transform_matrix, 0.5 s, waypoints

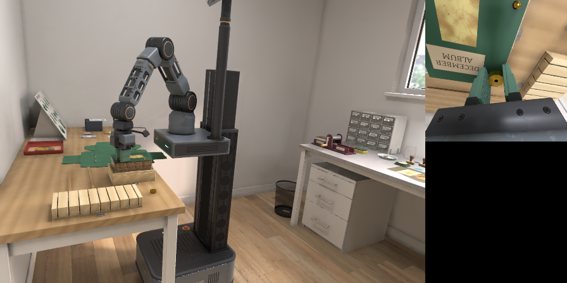R 408 242 107, 1 0 -100, -38 92 0, 23. Base. Camera 612 1355 460, -47 -85 -23, -88 47 8
matrix: -0.923 -0.385 0.006 0.408 -0.385 0.923 0.000 0.242 -0.005 -0.002 -1.000 0.107; gripper: 0.023
base: 0.000 0.000 0.000

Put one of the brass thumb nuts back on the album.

matrix: -0.976 0.216 0.006 0.408 0.216 0.976 0.006 0.242 -0.005 0.007 -1.000 0.107; gripper: 0.000
